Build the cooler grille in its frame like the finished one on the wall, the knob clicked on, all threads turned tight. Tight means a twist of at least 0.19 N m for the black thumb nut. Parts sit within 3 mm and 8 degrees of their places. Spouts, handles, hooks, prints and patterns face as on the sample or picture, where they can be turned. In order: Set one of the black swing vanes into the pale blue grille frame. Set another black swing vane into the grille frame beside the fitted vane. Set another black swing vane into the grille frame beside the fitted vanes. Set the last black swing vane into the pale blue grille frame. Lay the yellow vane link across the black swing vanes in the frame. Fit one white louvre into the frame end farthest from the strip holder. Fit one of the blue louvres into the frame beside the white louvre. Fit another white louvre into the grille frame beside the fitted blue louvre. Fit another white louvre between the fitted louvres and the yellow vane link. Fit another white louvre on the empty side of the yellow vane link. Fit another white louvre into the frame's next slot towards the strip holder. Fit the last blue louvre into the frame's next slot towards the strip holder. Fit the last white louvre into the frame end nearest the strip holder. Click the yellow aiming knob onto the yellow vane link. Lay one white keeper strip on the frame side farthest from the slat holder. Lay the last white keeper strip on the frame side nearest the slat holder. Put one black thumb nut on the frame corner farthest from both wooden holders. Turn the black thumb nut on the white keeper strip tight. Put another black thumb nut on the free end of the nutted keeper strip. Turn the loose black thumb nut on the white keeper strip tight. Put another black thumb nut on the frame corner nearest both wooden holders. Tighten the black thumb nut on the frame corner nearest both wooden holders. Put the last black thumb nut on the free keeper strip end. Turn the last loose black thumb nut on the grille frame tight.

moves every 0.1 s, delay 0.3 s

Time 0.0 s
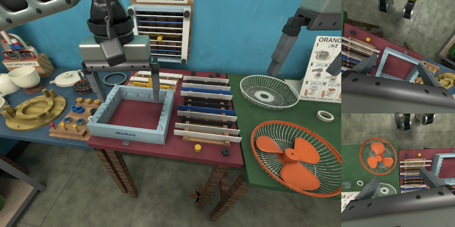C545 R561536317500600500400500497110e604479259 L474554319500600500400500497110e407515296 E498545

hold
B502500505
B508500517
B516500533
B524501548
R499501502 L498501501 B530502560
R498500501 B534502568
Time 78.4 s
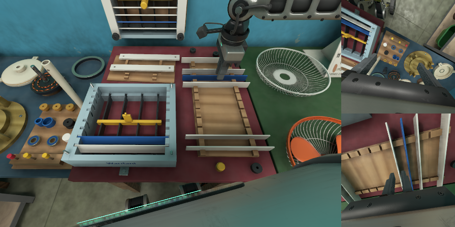C557 R539592350500600500500500600018e595518309 L395542287500600500403500477110e368517227 E487557

hold
R500505500e498497501
R499511500e497499502
R499517500e498506502
R500520500e497510503
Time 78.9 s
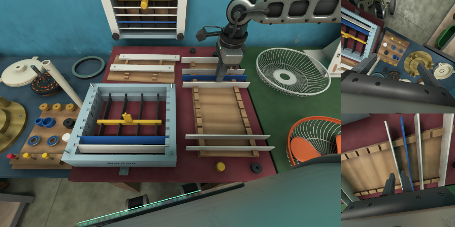C557 R539593350500600500501500600018e595519309 L395542287500600500403500477110e368517228 E487557

R500516500e499506501
R499510500500500500482
R500504500
hold
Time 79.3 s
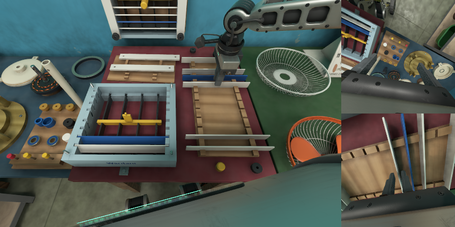C557 R539600350500600500501500600018e594521310 L395541287500600500403500477110e368517228 E487557

hold
hold
R500495499
R500486499
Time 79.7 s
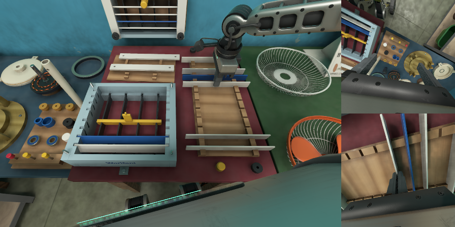C557 R539602350500600500501500600003e593521310 L395541287500600500403500477110e368517228 E487557

R499472500
R496462498499500500500
R485459492497500500500
R474463484495500500500
R464474478494500500500e480485511
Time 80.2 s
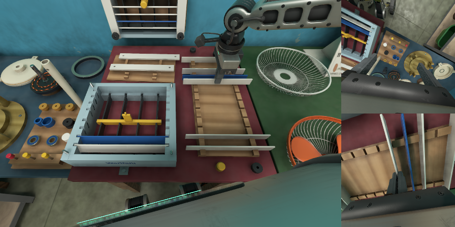C557 R539596350500600500501500600003e594519309 L395541287500600500403500477110e368517228 E487557

R458485474493500500500
R455494472492500500500
R454499472492500500500
R453500472492500500500
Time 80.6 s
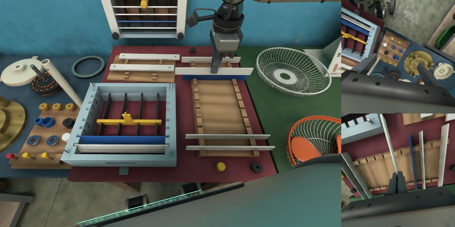C557 R529581344500600494501506600003e590513311 L395541287500600500403500477110e368517228 E487557

R453500472492500501500
R454500472492500501500
R454500472492500501500e462501509
R454500472492500500500
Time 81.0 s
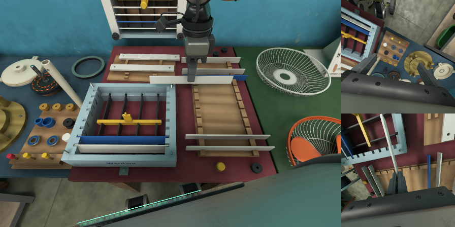C557 R510579332501598483501517598003e576512318 L395541287500600500403500477110e368517228 E487557

R454500472492500500500
R454500472492500500500
R455501472493500501500
R459505473493501501500
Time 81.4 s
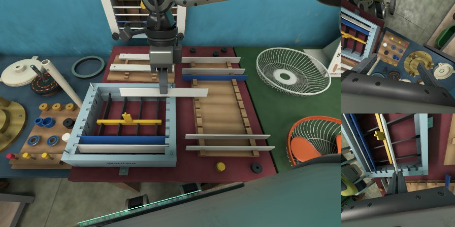C557 R490579320500596471500529596003e559513322 L395541287500600500403500477110e368517228 E487557

R466511474494501501500
R479515480
R491516487499500500500
R498512493
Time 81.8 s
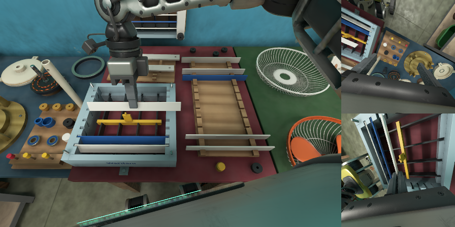C557 R471580308500592461501539592003e542517323 L395541287500600500403500477110e368517228 E487557

R500507497
R500503499
hold
hold
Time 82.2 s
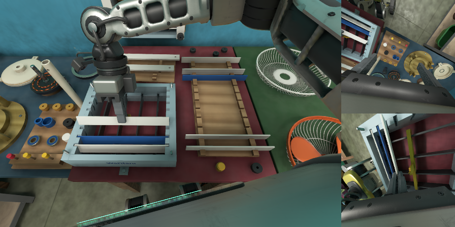C557 R465586302500591458501542591003e536522322 L395541287500600500403500477110e368517228 E487557

hold
R500503499
R500507497500499500500
R500511495
R500512494
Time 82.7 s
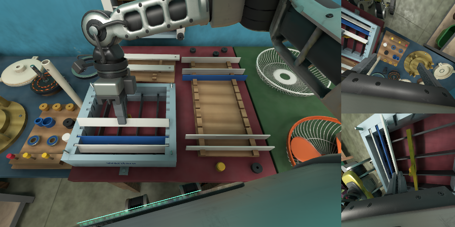C557 R465587302500591458501542591003e536522322 L395541287500600500403500477110e368517228 E487557

R500511495
R500509496
R500508496
R500506497
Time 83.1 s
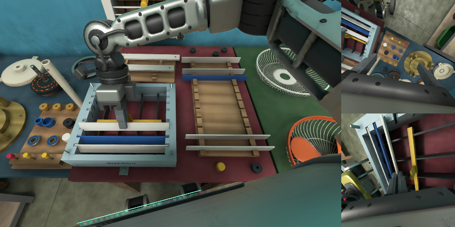C557 R465591300500591458500542591003e535524322 L395541287500600500403500477110e368517228 E487557

hold
hold
hold
R500500500500500500510
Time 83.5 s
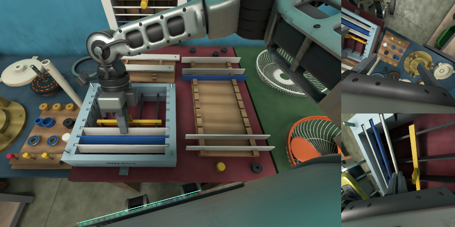C557 R465595298500591458500542591003e535526322 L395541287500600500403500477110e368517228 E487557

hold
hold
hold
R500497502 L504501500500499500460
R500491505 L510503500500497500460
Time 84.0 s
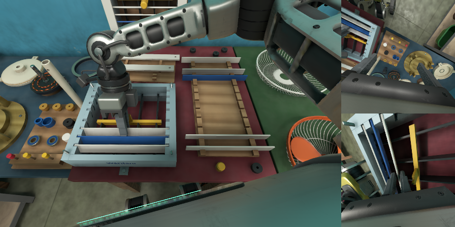C557 R465595298500591458500542591013e535526322 L395541287500600500403500477110e368517228 E487557

R502480509 L521506500499494499460
R505469513e507480501 L533510500499491498460
R511461514501501500500 L543513501498488498460
R519457513502501500500 L550515501498486498460
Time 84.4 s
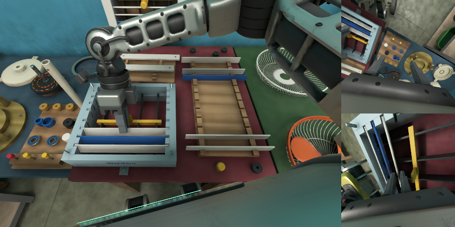C557 R465592300500591458500542591013e535525322 L398542287500600500403500474070e368517228 E487557

R526456511503501500500 L553516501498486497487
R530457509504501500500 L553516500498485497500e507494530
R533460508504501499500 L552515500498485497500e510492533
R537463509504501499500 L553515500499485497500e513494536
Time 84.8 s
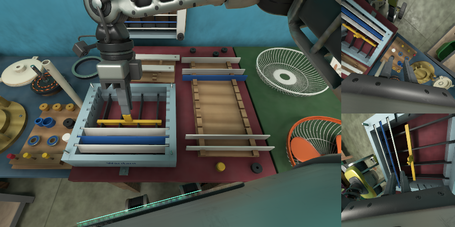C557 R471575305499592460501540592013e541516323 L417548288503600498409502458017e369516236 E487557

R541466509505502499500 L553516501499485497500e517494539
R544471510505502499500 L553516501498485497500
R546476511505502499500 L553515501498485497500
R548481512506502499500 L552516501498485497500
